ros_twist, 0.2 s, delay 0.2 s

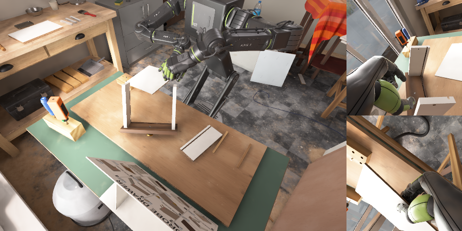R 420 9 966, 99 14 0, 0 1 -100, 0, tips 16 40 123, 21 53 125, 4 51 125, -13 48 121, -27 47 109. L 546 250 1117, 7 -21 -98, -83 53 -17, 22, tips 15 -21 125, 15 -73 125, 6 -43 74, -10 -40 66, -22 -39 60. Base. Camera 970 724 1594, -45 -49 -74, -75 67 1

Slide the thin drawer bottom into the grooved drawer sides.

right_twist: {linear: {x: 0.000, y: 0.000, z: 0.000}, angular: {x: 0.00, y: 0.00, z: 0.00}}
right_gripper: {position: 0.000}
right_thumb: {thumb_x: -0.006, thumb_y: 0.000, thumb_z: 0.000}
right_index: {index_x: 0.000, index_y: 0.000, index_z: 0.000}
right_middle: {middle_x: -0.003, middle_y: 0.005, middle_z: 0.003}
right_ring: {ring_x: 0.002, ring_y: -0.006, ring_z: 0.001}
right_little: {little_x: 0.000, little_y: 0.000, little_z: 0.000}
left_twist: {linear: {x: -0.030, y: 0.015, z: -0.022}, angular: {x: 0.00, y: 0.33, z: -0.34}}
left_gripper: {position: 0.022}
left_thumb: {thumb_x: 0.000, thumb_y: 0.000, thumb_z: 0.000}
left_index: {index_x: 0.000, index_y: 0.000, index_z: 0.000}
left_middle: {middle_x: 0.000, middle_y: 0.000, middle_z: 0.000}
left_ring: {ring_x: 0.000, ring_y: 0.000, ring_z: 0.000}
left_little: {little_x: 0.000, little_y: 0.000, little_z: 0.000}
cmd_vel: {linear: {x: 0.000, y: 0.000}, angular: {z: 0.00}}
